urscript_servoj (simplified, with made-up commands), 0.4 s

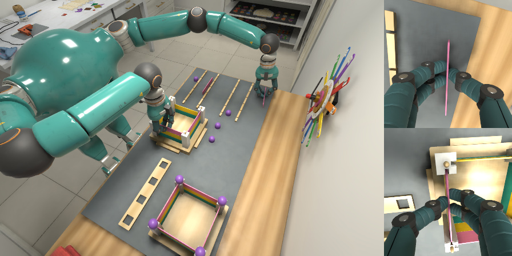R joints 131 46 -80 102 107 -83 -10, 456 18 106, 0 10 -99, -8 99 10, 0, tips 0 -7 145, 12 7 146, -12 7 146. L joints 119 68 -101 47 -70 71 15, 695 448 32, 19 3 -98, 96 21 19, 0, tips 0 7 146, 12 -8 147, -12 -8 147. Torso joints 344. Camera 774 -295 651, -34 51 -79, 85 52 -3
right: servoj([2.2930, 0.8068, -1.3919, 1.7854, 1.8608, -1.4423, -0.1713])
right: rq_move(255)
right: set_thumb([0.000, -0.007, 0.145])
right: set_index([0.012, 0.007, 0.146])
right: set_middle([-0.012, 0.007, 0.146])
left: servoj([2.0845, 1.1874, -1.7583, 0.8199, -1.2208, 1.2419, 0.2575])
left: rq_move(255)
left: set_thumb([0.000, 0.007, 0.146])
left: set_index([0.012, -0.008, 0.147])
left: set_middle([-0.012, -0.008, 0.147])
set_torso([0.344])

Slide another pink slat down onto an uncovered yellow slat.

right: servoj([2.2902, 0.8068, -1.3929, 1.7864, 1.8583, -1.4402, -0.1704])
right: set_thumb([0.000, 0.008, 0.138])
right: set_index([0.012, -0.006, 0.140])
right: set_middle([-0.012, -0.004, 0.141])
left: servoj([2.0840, 1.1868, -1.7582, 0.8188, -1.2206, 1.2418, 0.2568])
left: set_thumb([0.000, -0.009, 0.137])
left: set_index([0.012, 0.005, 0.141])
left: set_middle([-0.012, 0.003, 0.141])
